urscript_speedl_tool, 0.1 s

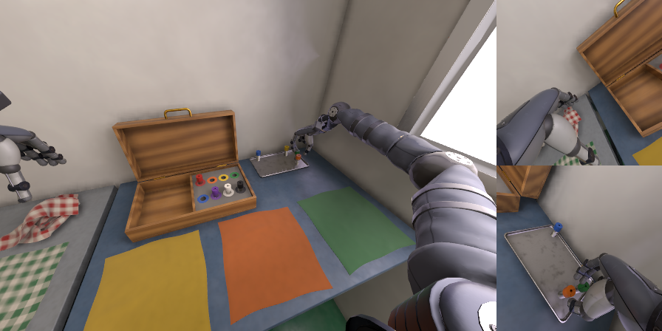R 232 396 631, 0 100 0, -67 0 74, 34, tips 15 23 124, 24 72 125, 6 71 126, -10 41 66, -21 39 60. L -423 223 259, 0 100 0, 34 0 -94, 96, tips 15 12 123, 21 -106 124, 4 -106 125, -13 -107 122, -28 -104 102. Base. Head -20 37. Camera 478, 0 61 80, 100 0 0

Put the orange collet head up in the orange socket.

speedl(in_tool([-0.001, 0.000, 0.031, 0.00, 0.00, 0.00]), a=5) # right
rq_move(169) # right
set_thumb([-0.001, 0.021, 0.000]) # right
set_index([0.000, -0.010, -0.007]) # right
set_middle([0.000, -0.021, -0.010]) # right
set_ring([0.000, 0.000, 0.000]) # right
set_little([0.000, 0.000, 0.000]) # right
speedl(in_tool([0.000, 0.000, 0.000, 0.00, 0.00, 0.00]), a=5) # left
rq_move(0) # left
set_thumb([0.000, 0.000, 0.000]) # left
set_index([0.000, 0.000, 0.000]) # left
set_middle([0.000, 0.000, 0.000]) # left
set_ring([0.000, 0.000, 0.000]) # left
set_little([0.000, 0.000, 0.000]) # left
set_base([0.000, 0.000, 0.00])
set_head([0.00, 0.00])
